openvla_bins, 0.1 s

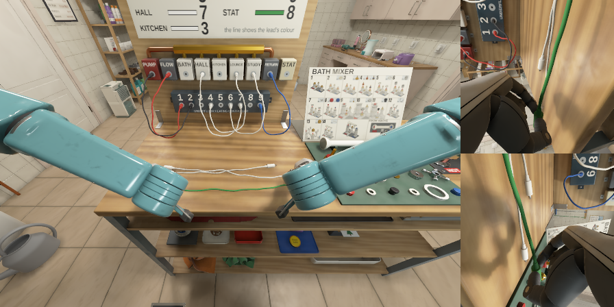R 256 88 452, 71 49 51, -6 -68 73, 2, tips 18 34 106, 19 59 108, 7 44 65. L -248 105 431, -71 55 45, 6 68 -73, 2, tips 18 -34 106, 19 -58 108, 7 -43 65. Base. Head 0 41. Camera 414, 0 -75 -66

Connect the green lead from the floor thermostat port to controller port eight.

128 124 124 128 128 128 0 128 128 128 128 128 128 128 128 128 128 124 123 128 128 128 0 128 128 128 128 128 128 128 128 128 128 128 128 128 128
